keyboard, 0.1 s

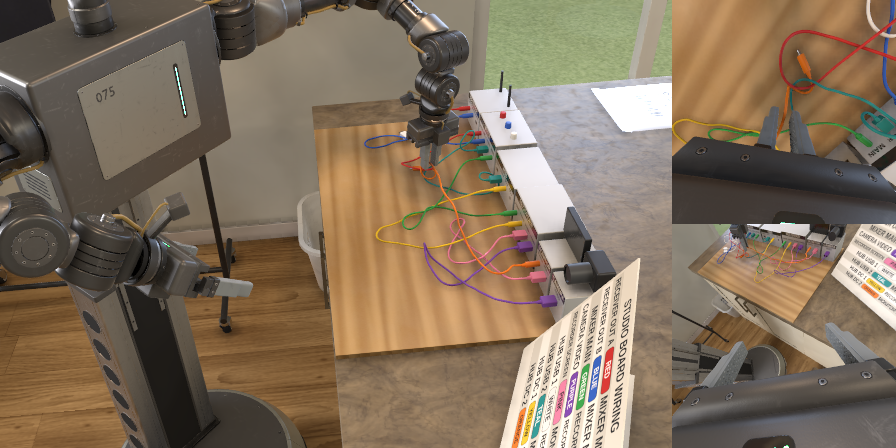R -209 670 764, 51 66 55, 73 0 -68, 110. L 165 941 1423, -5 100 9, 88 0 47, 17. Base. Camera 1028, -4 62 79, 100 6 0

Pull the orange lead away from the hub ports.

-
